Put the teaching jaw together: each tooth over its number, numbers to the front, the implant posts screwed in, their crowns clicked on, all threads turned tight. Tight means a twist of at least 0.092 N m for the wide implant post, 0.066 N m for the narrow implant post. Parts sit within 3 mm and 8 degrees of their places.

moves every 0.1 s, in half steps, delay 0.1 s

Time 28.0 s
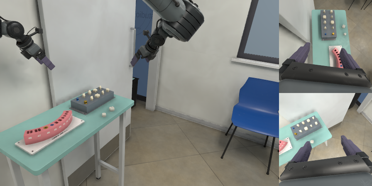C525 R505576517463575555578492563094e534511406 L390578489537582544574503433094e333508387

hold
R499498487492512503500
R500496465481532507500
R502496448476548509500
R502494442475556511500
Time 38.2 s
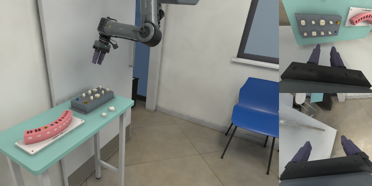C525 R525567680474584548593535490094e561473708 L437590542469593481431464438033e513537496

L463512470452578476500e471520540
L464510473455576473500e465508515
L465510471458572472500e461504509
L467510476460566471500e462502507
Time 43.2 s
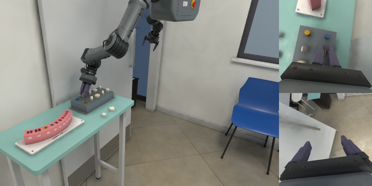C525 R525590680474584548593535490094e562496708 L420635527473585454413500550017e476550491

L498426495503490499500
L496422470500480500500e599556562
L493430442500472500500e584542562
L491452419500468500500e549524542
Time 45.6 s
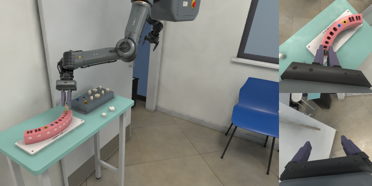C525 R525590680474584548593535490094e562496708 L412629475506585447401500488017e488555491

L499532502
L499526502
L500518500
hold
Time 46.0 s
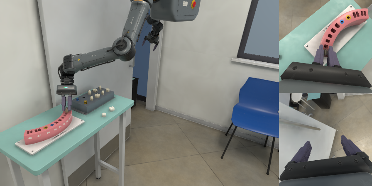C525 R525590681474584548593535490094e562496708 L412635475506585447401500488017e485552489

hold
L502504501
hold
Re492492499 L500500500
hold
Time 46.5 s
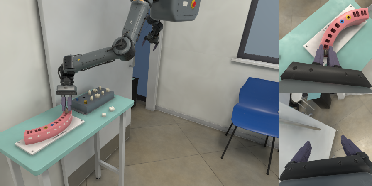C525 R525590680474584548593535490094e561495708 L412635475506585447401500488017e485553489

hold
hold
L500500500500500500510
L500500500500500500509
hold
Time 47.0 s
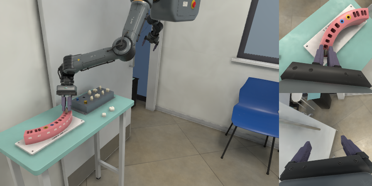C525 R525590680474584548593535490094e561495708 L412635475506585447401500488017e485553489

hold
hold
L502486501
L501468503500500500506
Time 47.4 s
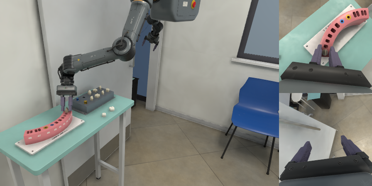C525 R525590680474584548593535490094e561495708 L412635475506585447401500488026e485553489

L511458520501506498500
L523456546503514499500
L538468567503520499500
L545484580503524499500
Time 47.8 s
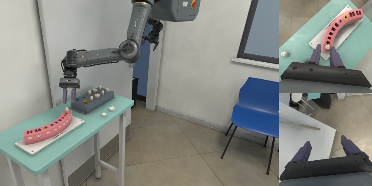C525 R525590681474584548593535490094e561495708 L416626482502586448400500495032e492556492

L546494587503524499500
L547500589503522499500
L547502589502522501500
L547502589500524500500
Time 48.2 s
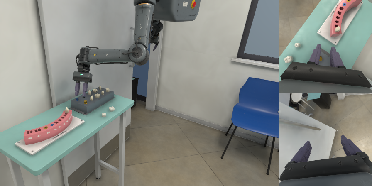C525 R525590681474584548593535490094e561495708 L426624501493587450401500513032e503560496

L547500589501524498500
R500500500 L547502591501524498500
L547502589500524500500
L546504587500522500500
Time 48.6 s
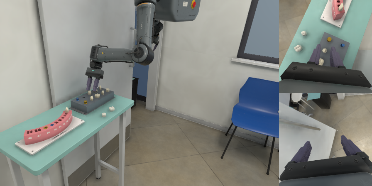C525 R525590681474584548593535490094e561495708 L437624521484587452405500531032e508560496

L545516584500522500500
L540530582499522502500
L526544554497518501500
L513554525498512499500
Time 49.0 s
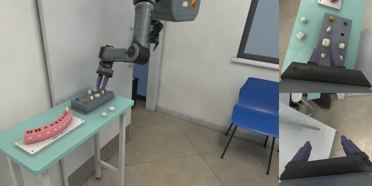C525 R525590681474584548593535490094e560495708 L447630540475586455412499548032e499559495

L503548508
L500534500
L500518500
L500506500
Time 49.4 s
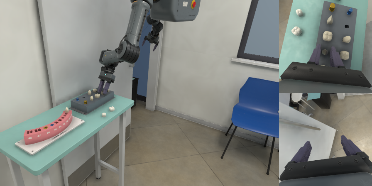C525 R525590680474584548593535490094e560495708 L447638541474585455413500550032e490557495

hold
hold
L500500500500500500468
hold
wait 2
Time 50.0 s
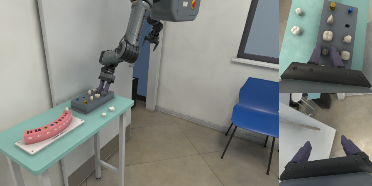C525 R525590680474584548593535490094e561495708 L447638541474586455413500550032e489557495

hold
hold
hold
hold
Le497490488
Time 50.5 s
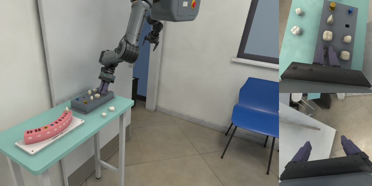C525 R525590680474584548593535490094e561495708 L447638541474586455413500550015e489557495

hold
L501500498e497488481
Le498490479
hold
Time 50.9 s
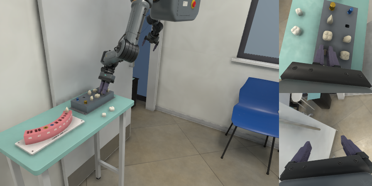C525 R525590681474584548593535490094e561495708 L447638541474586455413500550015e489555492

Le495490487
L500486500
L501468498
L498444499500498500500
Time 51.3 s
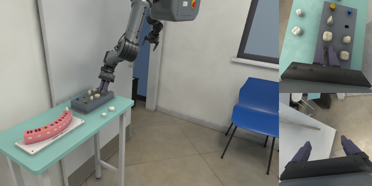C525 R525590680474584548593535490094e561494708 L447636541474586455413500550016e489554489

L497424497502494501500
L489420475502490501500
L477428448500484500500
L466450425500482500500
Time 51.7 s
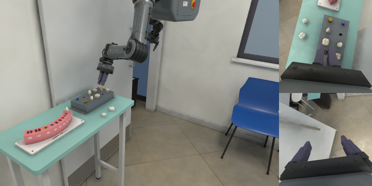C525 R525590681474584548593535490094e561495708 L445620537477586455411499545015e500554487

L458474413500482500500
L454490407500482500500
L454498407500480500500
L454500407500480500500
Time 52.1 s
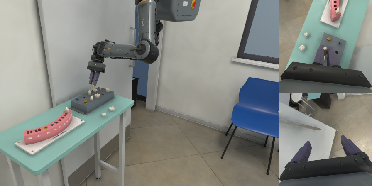C525 R525590680474584548593535490094e561495708 L436615518484587453405500532015e512554487

L452500406497482501500
L452500406497482501500
L452500406499482502500
L454500407500482500500
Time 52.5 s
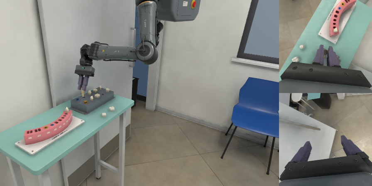C525 R525590680474584548593535490094e561495708 L426615497491587451402500518015e513557491

L454500407498482499500
L456502412497482501500
L461504421497484501500
L470512440497488501500
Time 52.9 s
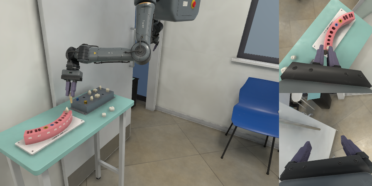C525 R525590680474584548593535490094e561495708 L416615478498586449400500504015e506558493

L480520462497492501500
L490518482
hold
hold
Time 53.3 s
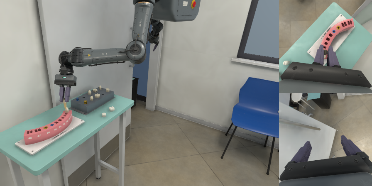C525 R525590680474584548593535490094e561495708 L413619470501586448400500499015e500556491

L500500500
hold
L500512500
L500530500
L500536500
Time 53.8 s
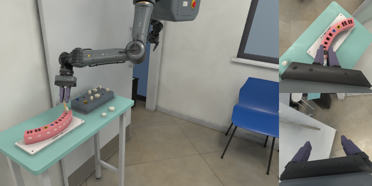C525 R525590680474584548593535490094e561495708 L413622470501585448400500499015e499556490

L500534500
L500532500
L500532500
L499532502
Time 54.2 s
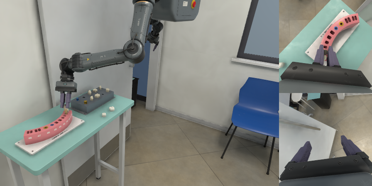C525 R525590680474584548593535490094e561495708 L412629470501585448400500499015e497555489

L499530502
L500526500
L500520500
L500512500
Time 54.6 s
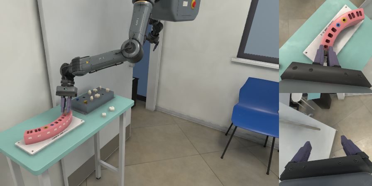C525 R525590680474584548593535490094e561495708 L412635470501586448400500499015e495555489

hold
hold
L500500500
hold
hold
hold
L500500500500500500510
L500500500500500500509
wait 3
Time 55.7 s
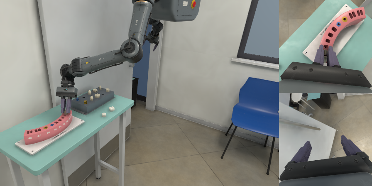C525 R525590680474584548593535490094e561495708 L412635470501586448400500499018e495555489

hold
L500496500500500500508
L500480500
L502462505
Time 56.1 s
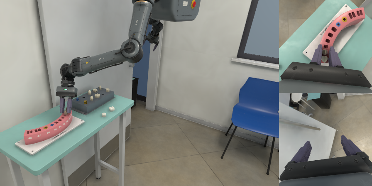C525 R525590680474584548593535490094e561495708 L412634470501586448400500499024e495555489

L509454533502506501500
L518456563502512501500
L527474587501516498500
L530490599501516498500
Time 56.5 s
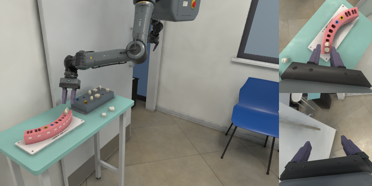C525 R525590680474584548593535490094e561495708 L415625480497586449400500505032e501556490

L532498604502516501500
L534500605502516501500
L532502604501516498500
L529502605501516498500
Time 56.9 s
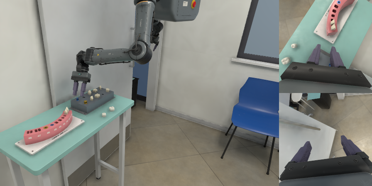C525 R525590680474584548593535490094e560495708 L422624503491586451402499518032e505556490

L529500605500518500500
L530500604500518500500
L530502604500516500500
L532502604500516500500
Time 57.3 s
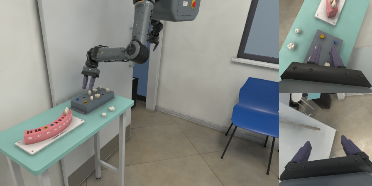C525 R525590680474584548593535490094e560495708 L430624529483586452405500532032e499557492

L532500604500516500500
L530502604500516500500
L527514600500516500500
L527530591498516499500
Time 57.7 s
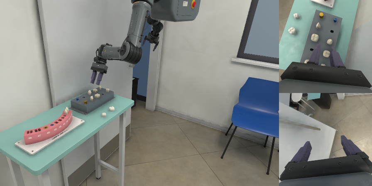C525 R525590680474584548593535490094e560495708 L437626551477586454410499544032e491560499

L518546561498512499500
L508556530500508500500
L503548508
L501532503
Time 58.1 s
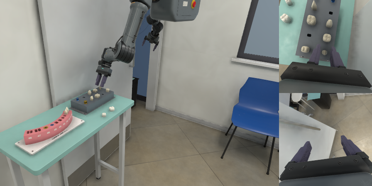C525 R525590680474584548593535490094e560495708 L439635560474585454413500550032e484561505

L500516500
hold
hold
hold
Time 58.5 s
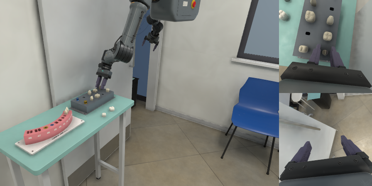C525 R525590680474584548593535490094e561495708 L439638560474585455413500550032e483560506

L500500500500500500468
hold
hold
hold
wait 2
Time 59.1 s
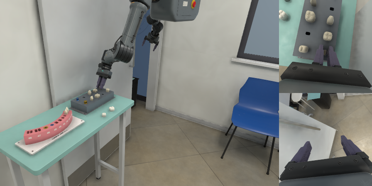C525 R525590680474584548593535490094e561495708 L439638560474585455413500550016e483560506

L500496500
L500478500
L500458500
L500432496500498500500
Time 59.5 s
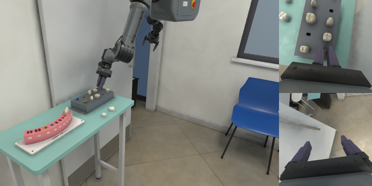C525 R525590680474584548593535490094e561495708 L439635560474585455413500550016e484560506

L498414486500494500500
L489420456500490500500
L479440425500488500500
L474466403500488500500
